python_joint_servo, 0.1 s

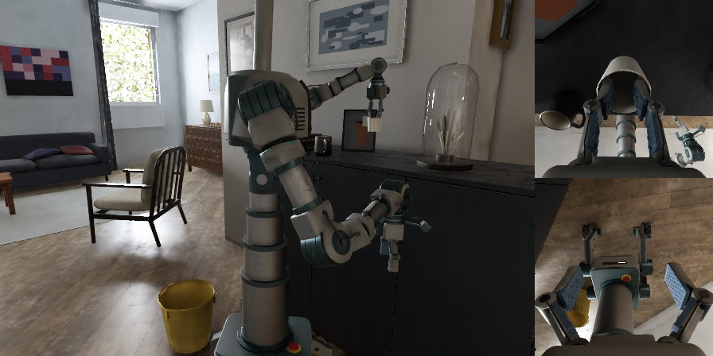R joints 25 15 -48 104 28 -106 53, 380 -56 722, 0 0 -100, 0 -100 0, 96. L joints 100 76 -72 84 89 -116 57, 429 548 1122, 0 0 -100, 74 -67 0, 29. Torso joints 353. Base. Camera 130 -1009 1189, -11 97 -22, 99 12 0
right.servo_j([0.436, 0.255, -0.841, 1.806, 0.481, -1.858, 0.922])
right.gripper.move(0.096)
left.servo_j([1.752, 1.322, -1.254, 1.469, 1.559, -2.018, 0.990])
left.gripper.move(0.029)
torso.move(0.353)
base.move(0.000, 0.000, 0.000)

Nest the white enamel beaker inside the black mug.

right.servo_j([0.437, 0.254, -0.841, 1.804, 0.482, -1.857, 0.921])
left.servo_j([1.752, 1.320, -1.254, 1.466, 1.558, -2.019, 0.989])
base.move(-0.001, -0.001, 0.002)
